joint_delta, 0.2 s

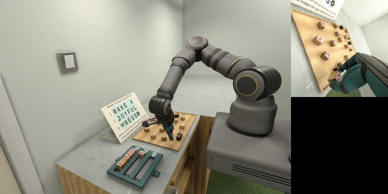R joints 33 61 65 126 98 -93 -28, 339 41 68, -23 -6 -97, 31 -95 -1, 10, tips 13 23 104, 13 55 105, 6 36 56. Torso joints 574. Base. Camera 126 595 452, 49 -81 -31, -87 -49 -7

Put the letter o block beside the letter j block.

R454545507356624457607490t501511497i501489497m500500499 T499 B500500500
